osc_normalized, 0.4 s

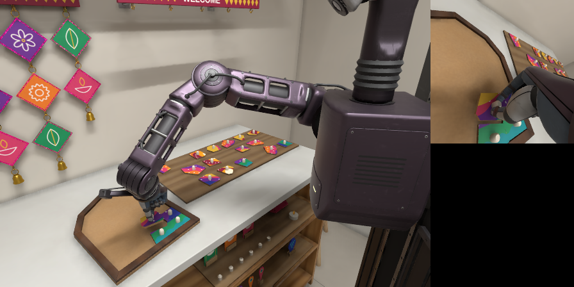R 515 -3 810, 0 1 -100, 27 -96 -1, 3, tips 12 27 105, 13 49 106, 5 37 60, -8 34 53, -18 33 49. Base. Camera 204 484 1255, 23 -88 -40, -97 -24 -3

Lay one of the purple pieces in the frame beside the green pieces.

[0.000, -0.007, -0.024, -0.006, 0.001, -0.002, 0.99, 0.000, 0.000, 0.000, 0.000, 0.000, 0.000, 0.000, 0.000, 0.000, 0.000, 0.000, 0.000, 0.000, 0.000, 0.000, 0.000, 0.000, 0.000]
